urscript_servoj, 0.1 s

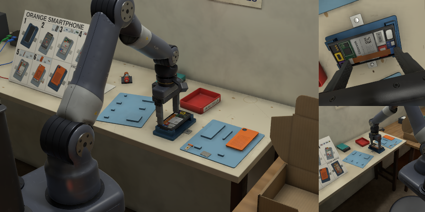R joints -13 44 84 -1 52 92, 527 103 52, 0 -1 -100, -98 -20 0, 85. Torso joints 516. Camera -561 -1029 963, 59 64 -49, 72 -69 -4
servoj([-0.2211, 0.7622, 1.4658, -0.0120, 0.9115, 1.5986])
rq_move(59)
set_torso([0.516])

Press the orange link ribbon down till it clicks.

servoj([-0.2076, 0.7620, 1.4651, -0.0021, 0.9110, 1.5791])
rq_move(83)
